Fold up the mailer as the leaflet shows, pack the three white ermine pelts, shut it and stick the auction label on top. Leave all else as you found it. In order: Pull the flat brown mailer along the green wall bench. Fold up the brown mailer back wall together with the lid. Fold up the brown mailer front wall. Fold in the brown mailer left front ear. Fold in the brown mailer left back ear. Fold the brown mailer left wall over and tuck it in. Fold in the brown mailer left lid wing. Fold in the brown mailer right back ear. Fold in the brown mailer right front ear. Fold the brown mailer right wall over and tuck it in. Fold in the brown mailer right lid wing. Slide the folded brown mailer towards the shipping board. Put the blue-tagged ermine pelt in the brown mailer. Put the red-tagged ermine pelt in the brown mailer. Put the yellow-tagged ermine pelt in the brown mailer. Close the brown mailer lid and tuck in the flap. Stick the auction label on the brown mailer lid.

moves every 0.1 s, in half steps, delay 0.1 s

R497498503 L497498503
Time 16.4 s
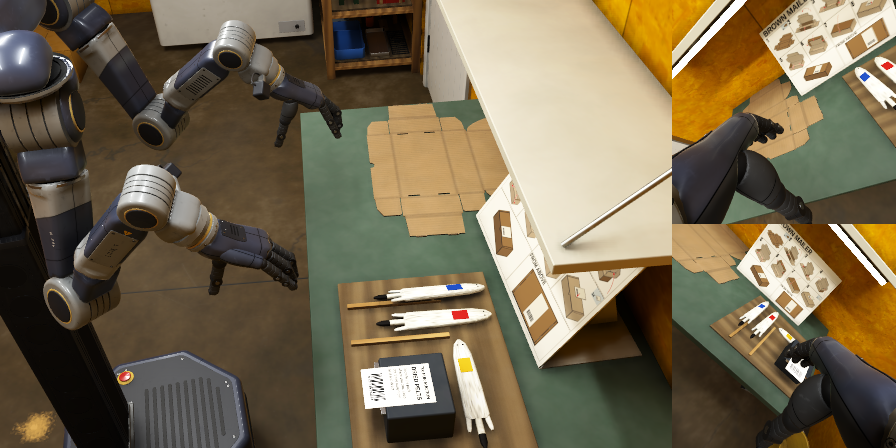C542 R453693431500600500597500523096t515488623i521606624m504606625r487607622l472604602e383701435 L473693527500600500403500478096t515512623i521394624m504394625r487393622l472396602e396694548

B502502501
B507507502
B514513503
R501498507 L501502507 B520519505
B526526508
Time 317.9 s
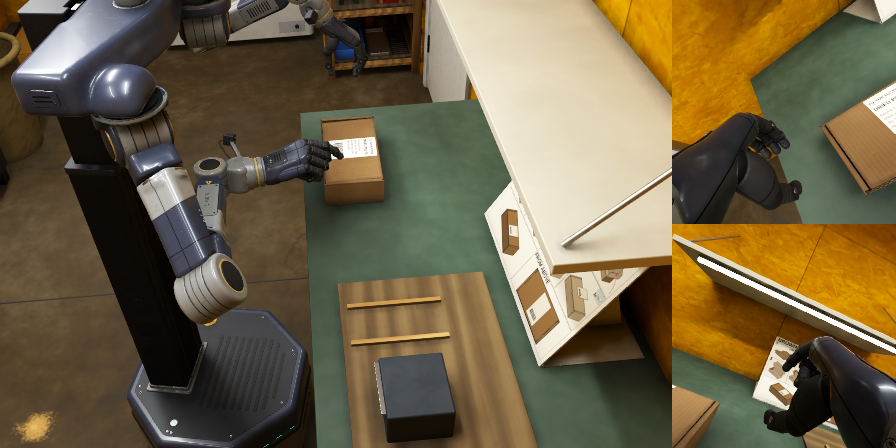C542 R481713529574561530564424497038t515511624i515583626m507544574r490540566l479539559e435702436 L492718635492599491400491497046t514483624i521423625m504422625r487422622l473420609e403699659

hold
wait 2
L499498499
L499496499
hold
hold
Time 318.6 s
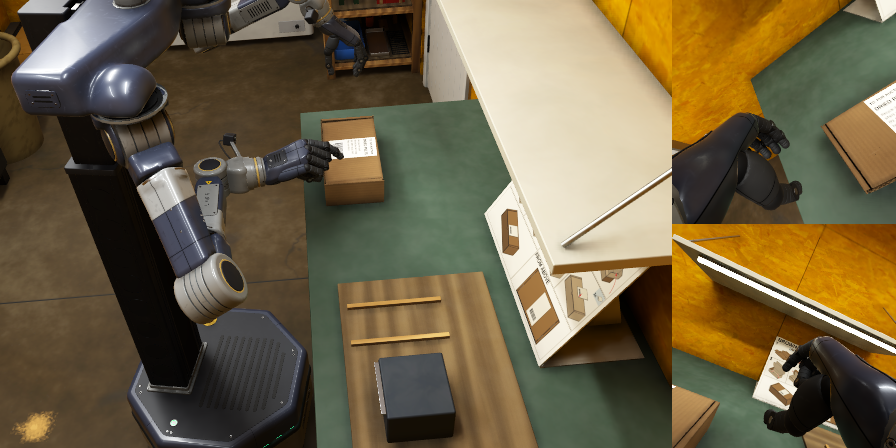C542 R481713529574561530564424497038t515511624i515583626m507544574r490540566l479539559e435702436 L492718635491599491400491497046t514484624i521422625m504422625r487422622l473420609e403699659

hold
hold
hold
hold
hold
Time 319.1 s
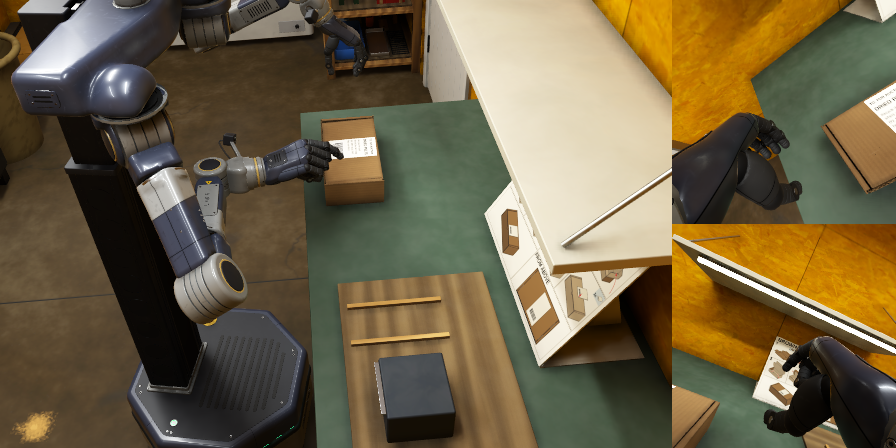C542 R481713529574561530564424497038t515511624i515583626m507544574r490540566l479539559e435702436 L492718635491599491400491497046t514484624i521422625m504422625r487422622l473420609e403699659

hold
hold
hold
hold
hold
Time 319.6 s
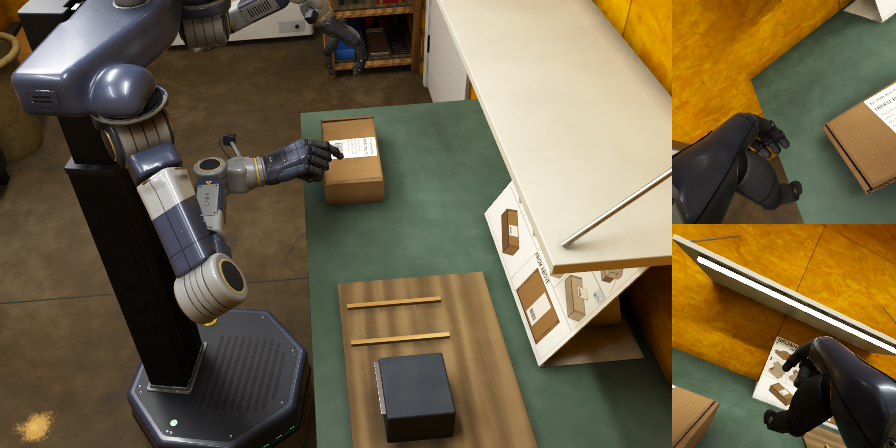C542 R481713529574561530564424497038t515511624i515583626m507544574r490540566l479539559e435702436 L492718635491599491400491497046t514484624i521422625m504422625r487422622l473420609e403699659

done
